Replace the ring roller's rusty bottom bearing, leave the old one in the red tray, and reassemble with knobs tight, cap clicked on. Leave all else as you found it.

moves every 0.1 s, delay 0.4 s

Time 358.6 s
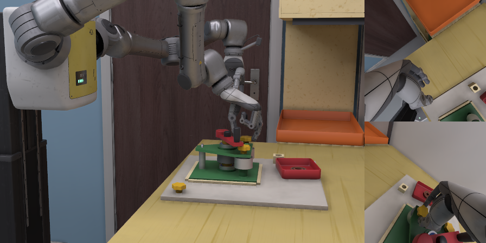C511 R544578606502600499598498482018t515527634i517573636m507548568r489547560e495462554 L542559669489571430489429430030t515473635i526426636m507426635r489457571e485523750

R499499497501442500500m499500506r500499506
R499499497501440500500m500500505
R498499499501440500500m500500503r500499504
R499498498501440500500m500500502r500499502e507518500
R499499498501440501500
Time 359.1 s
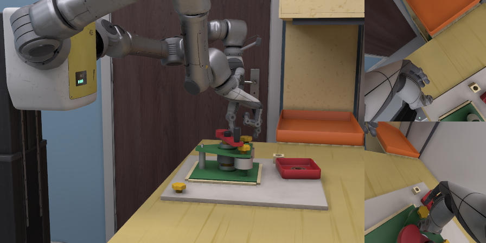C511 R544577606502600500588498548029t514520634i517583635m507547575r489545566e493470529 L542559669489571430489429430030t515473635i526426636m507426635r489457571e485524750

R499501496500440501500
R498500498500439501500
R499498498500440501500e520537542
R499498499500440501500e518544546
R499500498499440501500
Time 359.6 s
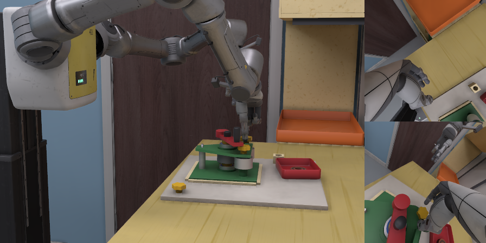C511 R544577606501600502500498600029t514520634i517583635m507547580r489543571e497479531 L542559669489571430489429430030t515473635i526426636m507426635r489457571e485523750

R499500499498440500500
R498498500498440500500
R498498501498440500500
R498498500498440500500
R498498500498440500500e496499540
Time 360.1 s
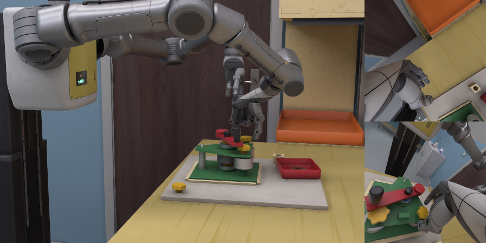C511 R544577605499600502412498548029t514520634i517583635m507547580r489543571e504495554 L542559669489571430489429430030t515473635i526426636m507426635r489457571e485523750

R498498499498441500500
R498498500499441500500
R498499499499440500500e494470513
R498498499499440499500e495469504
R499498500499440499500
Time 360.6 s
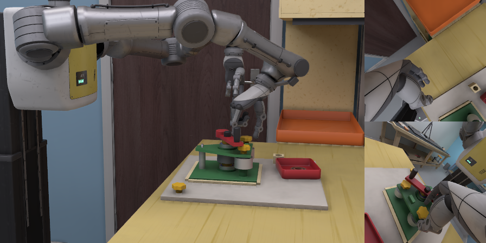C511 R544577605499600500416499446029t514520634i517583635m507547580r489543571e503495575 L542559669489571430489429430030t515473635i526426636m507426635r489457571e485523750

R499498500499440499500e494469489
R498498500499440499500e495474479
R498498500500441499500
R498498500500441500500
R498498500500445500500
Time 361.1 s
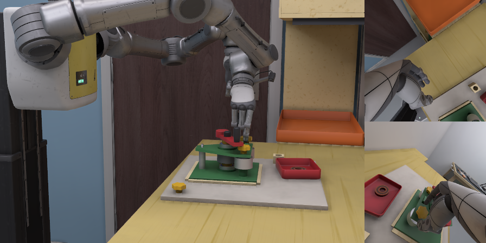C511 R544577605500600498507498400029t514520634i517583635m507547580r489543571e499477575 L542559669489570430489429430030t515473635i526426636m507426635r489457571e485523750

R498498499500450500500
R498498499500464500500
R498499499501482499500e498495490
hold
R499499500500500500500
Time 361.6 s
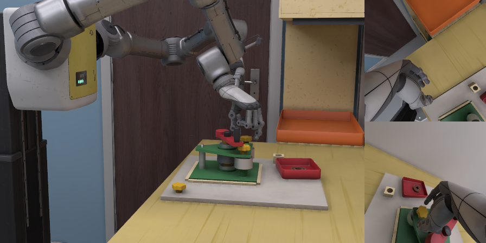C511 R544577606502600499589498455029t514520634i517583635m507547580r489543571e496465560 L542559669489571430489429430030t515473635i526426636m507426635r489457571e485524750

hold
hold
hold
hold
R499501499500502500500t500501500i500499500
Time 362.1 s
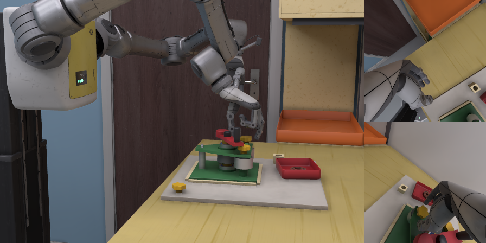C511 R544577606502600499598498478029t514520634i517583635m507547580r489543571e495463557 L542559669489570430489429430030t515473635i526426636m507426635r489457571e485523750

R500503499500504500500t501504500i500495500
R500502499500504500500
R500500499500503499500t501504500i500495500
Rt500503500i499495500
Rt500503500
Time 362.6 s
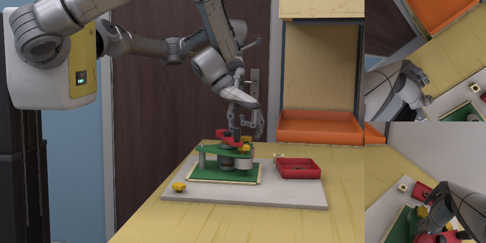C511 R544577606502600499597498476028t514520634i517582635m507547580r489543571e496463558 L542559669489571430489429430030t515473635i526426636m507426635r489457571e485523750

Rt501503500i500495500
Rt500503500i500495500
Rt500503500i500495500
R498499499501503500500t500499500i500494500
R498499499501520500500t500502500i500496499
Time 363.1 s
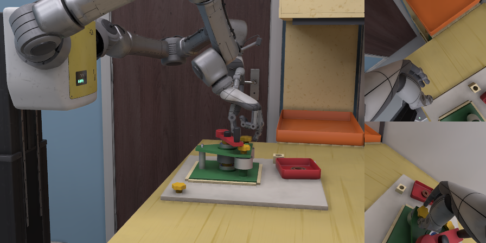C511 R544578606503600499596497473019t514526634i516575635m507547580r489543571e496464559 L542559669489571430489429430030t515473635i526426636m507426635r489457571e485523750

R499500498500538500500t500507499i501492498m500500498r500500498
R499500499500552501500t501511497i502489496m500500496r500500497
R498500499500558500500t501511498r500500497
R498500499500561500500t501512497i501489497m500500497r500500497
R498499499500561500500t501512498m500500497r500500497
